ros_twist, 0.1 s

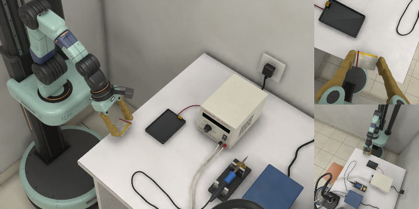R 347 29 49, 45 8 -89, 18 -98 0, 57. Camera 873 -461 1050, -39 49 -78, 75 66 4

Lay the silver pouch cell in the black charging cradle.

twist: {linear: {x: 0.025, y: 0.027, z: 0.006}, angular: {x: 0.00, y: 0.00, z: -0.05}}
gripper: {position: 0.055}
